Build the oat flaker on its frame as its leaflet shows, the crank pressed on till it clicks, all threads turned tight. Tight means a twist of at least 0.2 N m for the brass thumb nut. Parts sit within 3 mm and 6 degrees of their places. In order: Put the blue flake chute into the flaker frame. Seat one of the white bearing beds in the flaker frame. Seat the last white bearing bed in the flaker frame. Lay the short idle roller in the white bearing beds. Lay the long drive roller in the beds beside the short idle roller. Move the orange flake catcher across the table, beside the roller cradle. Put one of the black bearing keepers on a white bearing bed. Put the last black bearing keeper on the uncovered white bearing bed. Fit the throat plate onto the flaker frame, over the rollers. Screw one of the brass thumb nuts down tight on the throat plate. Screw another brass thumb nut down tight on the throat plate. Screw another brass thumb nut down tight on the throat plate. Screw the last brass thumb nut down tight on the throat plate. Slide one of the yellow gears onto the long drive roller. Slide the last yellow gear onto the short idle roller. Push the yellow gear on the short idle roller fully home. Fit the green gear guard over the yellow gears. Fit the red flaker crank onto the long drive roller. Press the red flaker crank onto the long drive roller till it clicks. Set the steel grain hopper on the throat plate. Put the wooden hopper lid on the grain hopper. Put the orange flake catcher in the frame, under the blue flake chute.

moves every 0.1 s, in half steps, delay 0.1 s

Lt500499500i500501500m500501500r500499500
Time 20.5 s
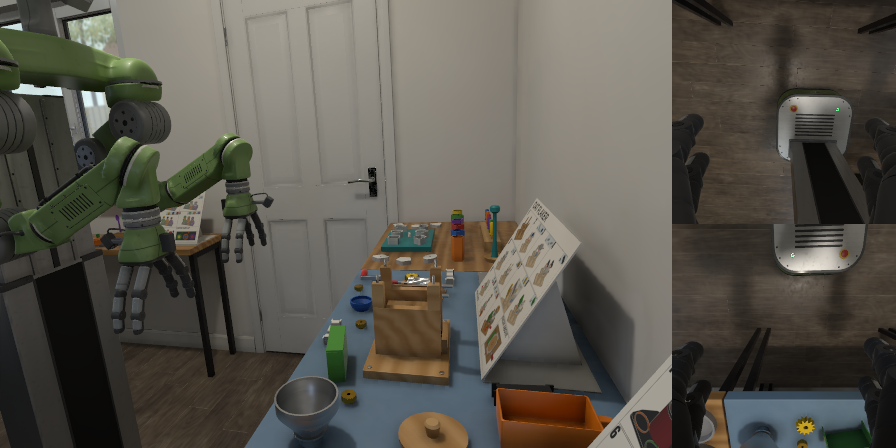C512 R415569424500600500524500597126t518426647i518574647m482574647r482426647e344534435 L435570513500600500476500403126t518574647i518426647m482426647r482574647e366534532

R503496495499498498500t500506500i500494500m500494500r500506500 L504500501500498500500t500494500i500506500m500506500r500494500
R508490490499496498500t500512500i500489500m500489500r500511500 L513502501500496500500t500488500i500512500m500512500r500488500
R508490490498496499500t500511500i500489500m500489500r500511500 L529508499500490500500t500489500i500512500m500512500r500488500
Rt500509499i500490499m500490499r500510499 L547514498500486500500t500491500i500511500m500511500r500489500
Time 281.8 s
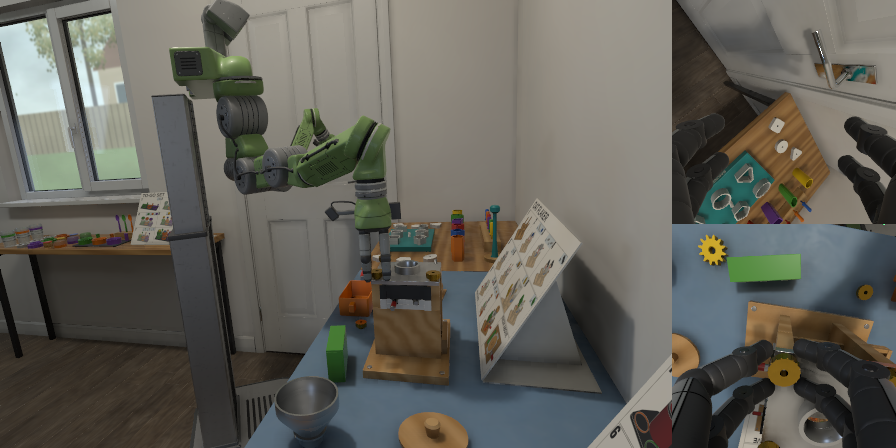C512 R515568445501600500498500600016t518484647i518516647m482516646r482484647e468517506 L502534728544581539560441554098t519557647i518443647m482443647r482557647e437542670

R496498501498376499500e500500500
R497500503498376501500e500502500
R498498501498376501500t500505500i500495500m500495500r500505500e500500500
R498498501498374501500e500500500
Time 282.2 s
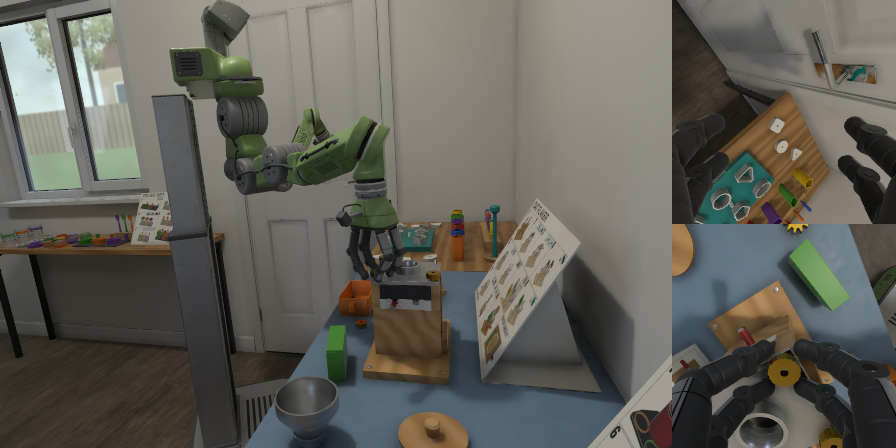C512 R515568445501600500421501561016t518484647i518516647m482516646r482484647e468516506 L502534728544581539560441554098t519557647i518443647m482443647r482557647e437542670

R496498501498376499500t500505500i500495500r500505500e500502500
R497498503498376499500t500505500i500494500m500495500r500505500e500502500
R499498502498402501500t500505500i500495500m500495500r500505500e502504499
R498496501498448501500t500505500i500494500m500495500r500505500
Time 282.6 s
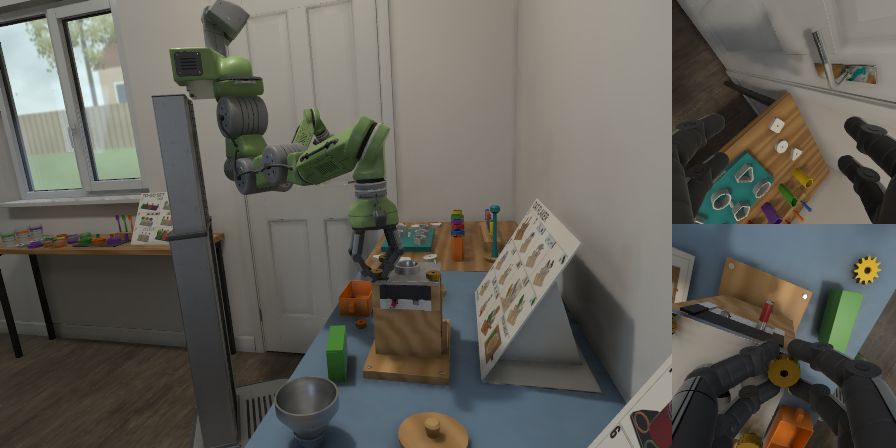C512 R515568445502600500403502476004t518490647i518510647m482511647r482489647e468516506 L502534728544581539560441554098t519557647i518443647m482443647r482557647e437542670

Rt500504500i500499500m500495500r500505500
Rt500514493i500479489m500481490r500520490
Rt500526484i500463475m500465476r500536476
R498498501500502500500t500528482i500460471m500462472r500538472
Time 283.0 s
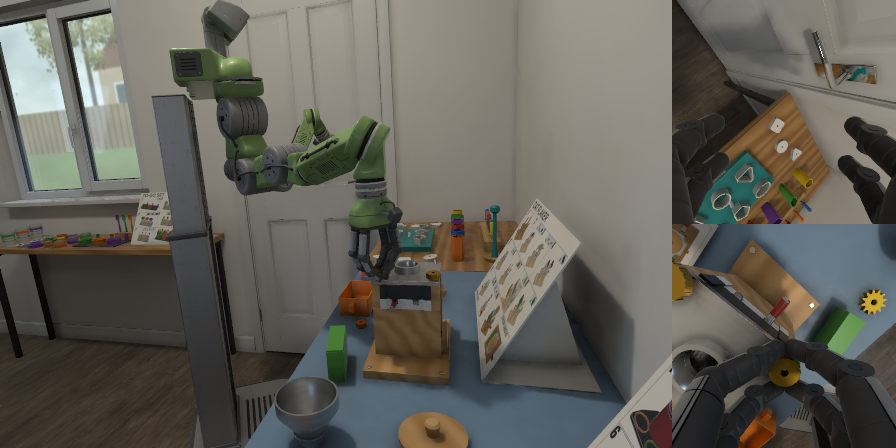C512 R515568445501600499411501455000t518495647i518507647m482506647r482494647e468516506 L502534728544581539560441554098t519557647i518443647m482443647r482557647e437542670

R498498501500504500500
R498498501500530500500i500462473m500464474
R498496501502576499500
R498496501502610499500
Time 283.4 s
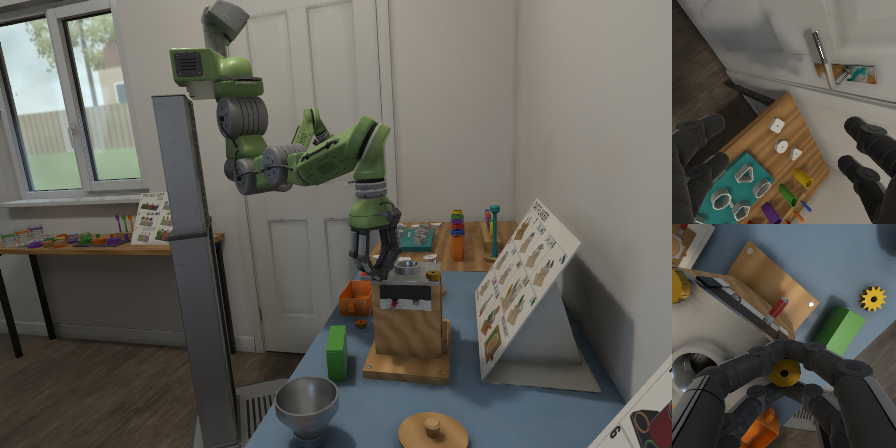C512 R515568445501600499407501462000t518496646i518505646m482505646r482496646e468517506 L502534728544581539560441554098t519557647i518443647m482443647r482557647e437542670

R498498501501622498500t500528481i500460470m500462471r500538471
R498498501502624499500t500531478i500456465m500458466r500541466
R496496501502624499500t500534474i500453459m500455461r500544460
R498496501502622499500t500535473i500452456m500454458r500546458
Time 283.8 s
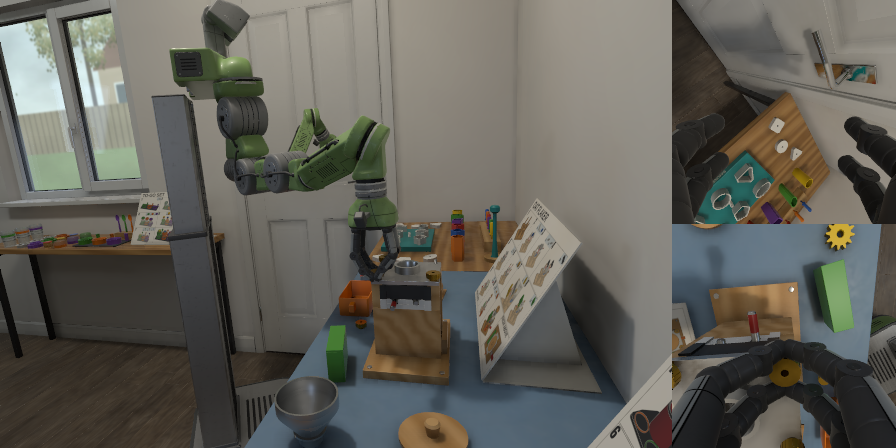C512 R515568445502600500410502543000t519496646i518505646m482505646r482496646e468521505 L502534728544581539560441554098t519557647i518443647m482443647r482557647e437542670

R499498502502622499500
R499496502502624499500
R499496502502624499500
R499498502502622499500
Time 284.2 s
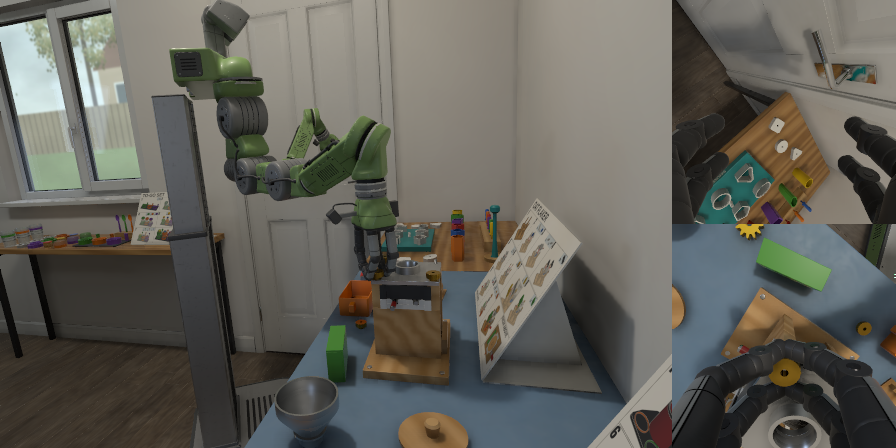C512 R515568445502600499476501597000t519496646i518505646m482505646r482496646e469526505 L502534728544581539560441554098t519557647i518443647m482443647r482557647e437542670

R499498502502622499500e501508498
R498496501502624499500
R498496501502624499500e503502497
R498498501502624499500e502502499
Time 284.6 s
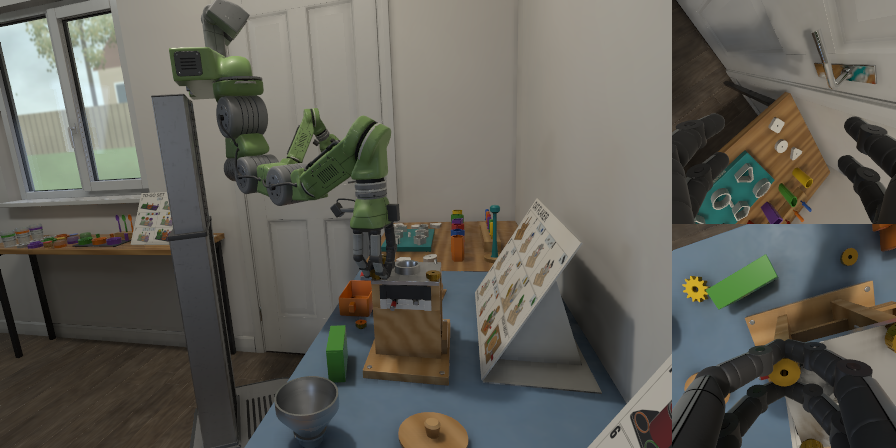C512 R515568445501600499560500580000t519496646i518505646m482505645r482496646e469529504 L502534728544581539560441554098t519557647i518443647m482443647r482557647e437542670

R499496502502622499500e502498499
R499496502501622498500e502500499
R498498501501624498500e502500499
R498496501502624499500m500455460e502498499
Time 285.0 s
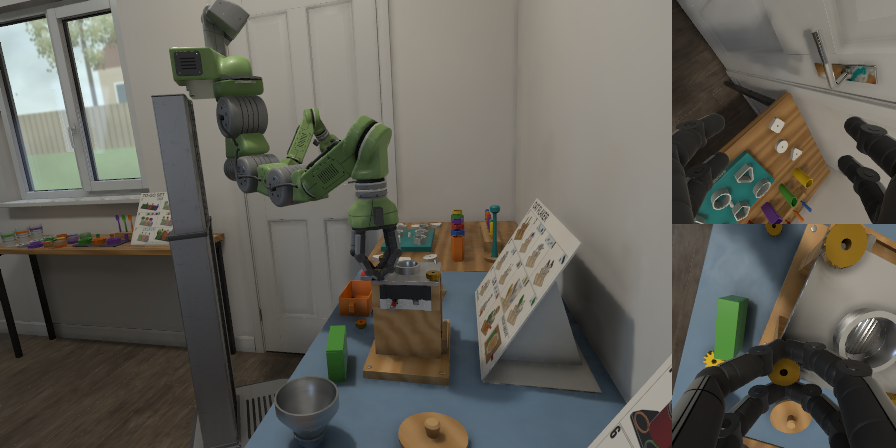C512 R515568445501600500600499505000t519496646i518505646m482504645r482497645e470529504 L502534728544581539560441554098t519557647i518443647m482443647r482557647e437542670

R499496502502624499500e504498499
R499498502502622499500m500455459r500544459e500498500
R499498502502622499500e501498502
R498498501502598499500t499531476i500456462m500458464r500541464
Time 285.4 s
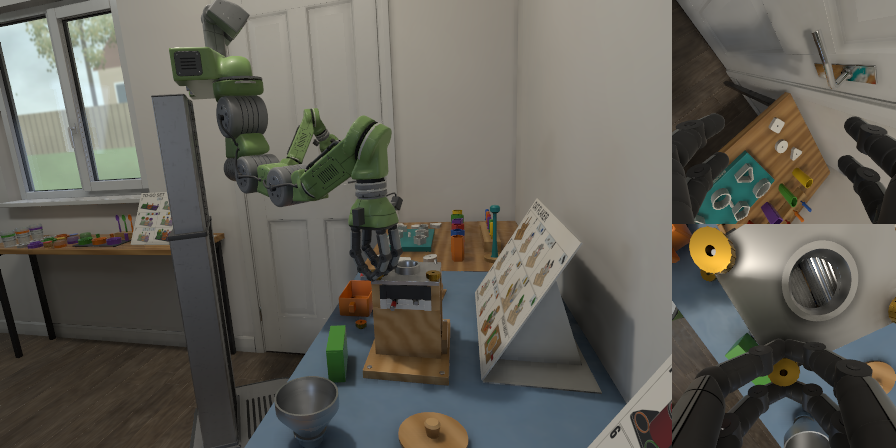C512 R515568445501600500567499426000t519496646i518505646m482504645r482497645e470529504 L502534728544581539560441554098t519557647i518443647m482443647r482557647e437542670

R498496501499556498500t499516489i500474482m500475483r500523484
R499496502499494498500t499496499i500500497m500502498r500497499
R499498502498430501500t500488501i500511500m500512501r500487502
R499498502498390501500i500511501
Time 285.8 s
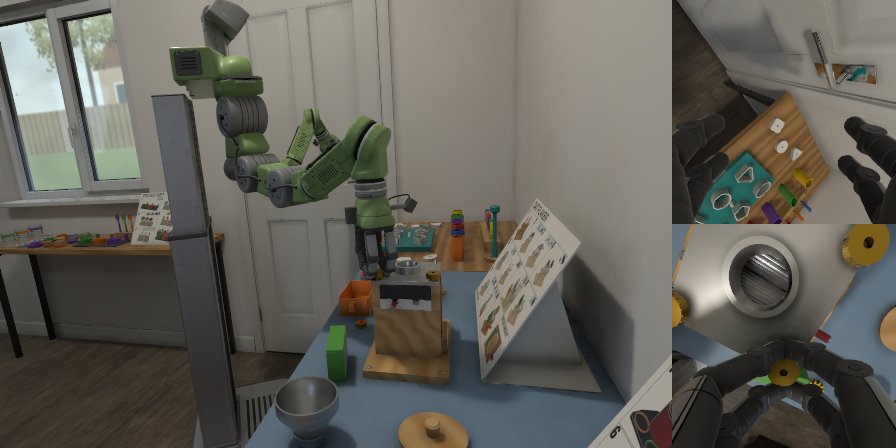C512 R515568445502600500532499405000t519495645i518505645m482504645r482497644e470529504 L502534728544581539560441554098t519557647i518443647m482443647r482557647e437542670

R499498502498376501500m500513504r500487503
R498498501498374501500m500506501r500494501
R496498501498374501500m500502500r500498500
R496498501498376501500
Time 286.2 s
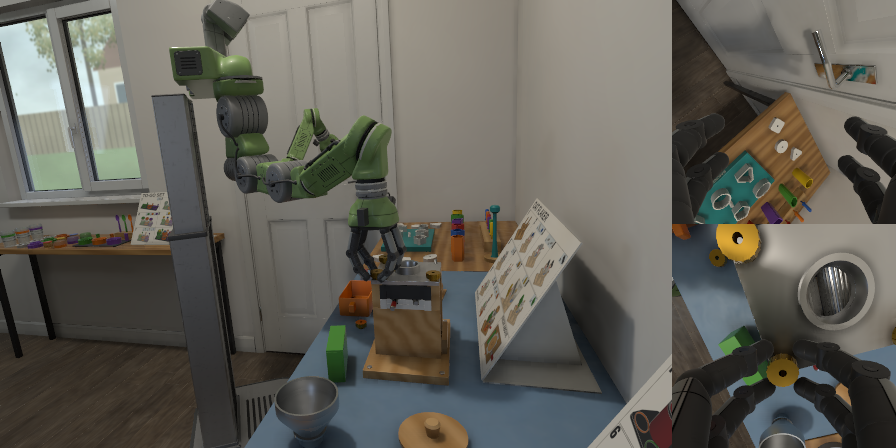C512 R515568445501600499592498460016t519484647i518516646m482517647r482484647e469526505 L502534728544581539560441554098t519557647i518443647m482443647r482557647e437541670

R496498501498376501500m500499500
R498498501498376501500
R499498502498376501500
R499498502498376501500
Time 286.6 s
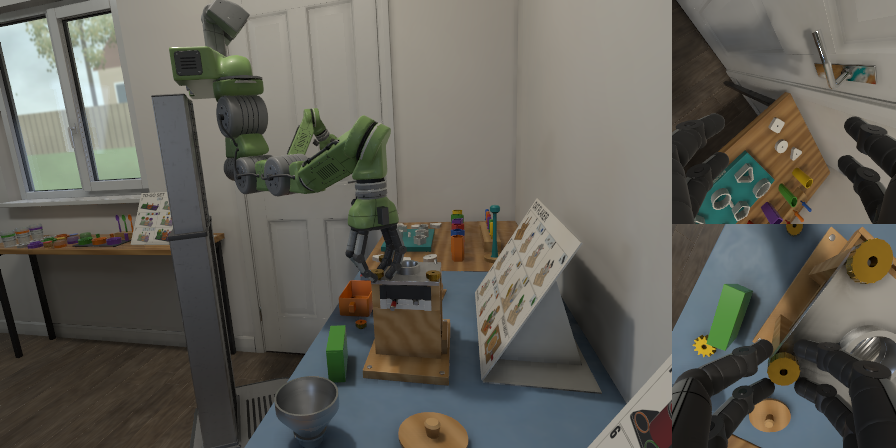C512 R515568445501600499589499546016t519484647i518516646m482516646r482484647e468522505 L502534728544581539560441554098t519557647i518443647m482443647r482557647e437541670

R497498503498376501500
R496498501498376501500
R498498501498376501500
R498496501498376501500
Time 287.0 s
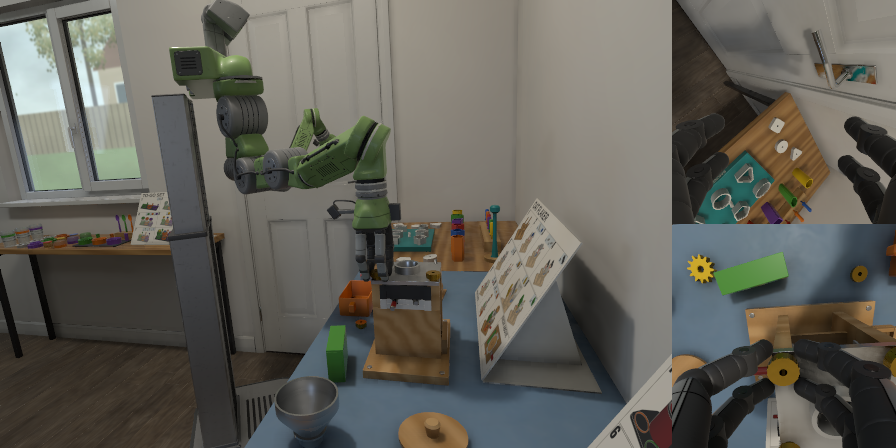C512 R515568445501600500519500598016t519484647i518516646m482516646r482484647e468518506 L502534728544581539560441554098t519557647i518443647m482443647r482557647e437541670

R499496502498376499500e499494502
R496498501498376499500
R496500501498376501500e500500500
R498496501498376501500t500505500i500496500m500495500r500505500e502504499 Le502498501
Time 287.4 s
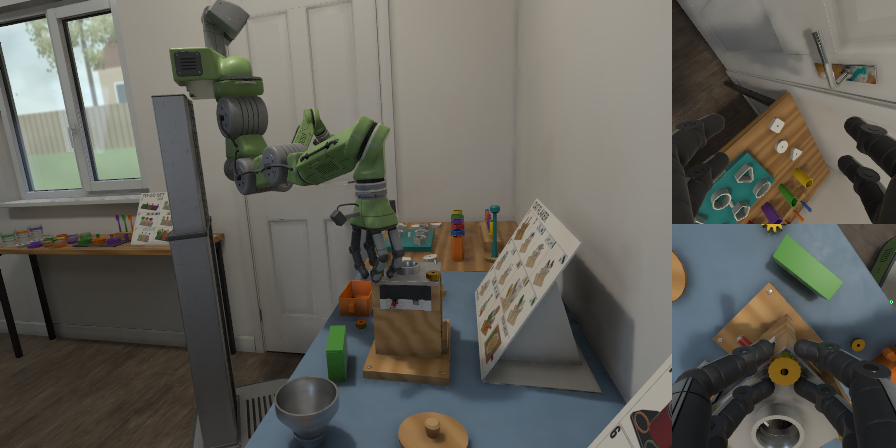C512 R515568445502600500436501577016t519484647i518516646m482516646r482484647e468516506 L502534728544581539560441554098t519557647i518443647m482443647r482557647e437542670

R499498502498376501500
R499498502498376501500t500505500i500495500m500495500r500505500
R496498501498376501500t500505500i500495500m500495500r500505500
R496498501498402499500t500505500i500495500m500495500r500505500
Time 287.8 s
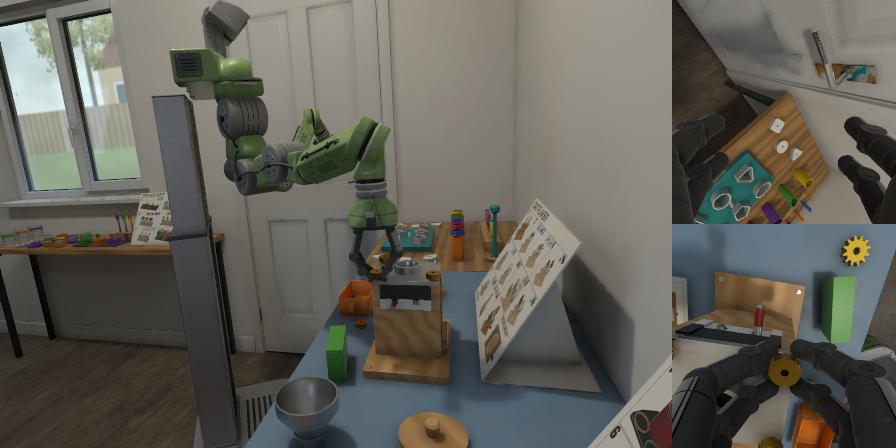C512 R515568445501600500400501498008t519489647i518513646m482512647r482488647e468514506 L502534728544581539560441554098t519557647i518443647m482443647r482557647e437542670

R496498501499450498500t500505500i500495500m500495500r500505500
R499498502500486500500t500504500i500495500m500495500r500505500
R498498501t500501499i500498499m500498499r500502499
Rt500516492i500478488m500477488r500522488
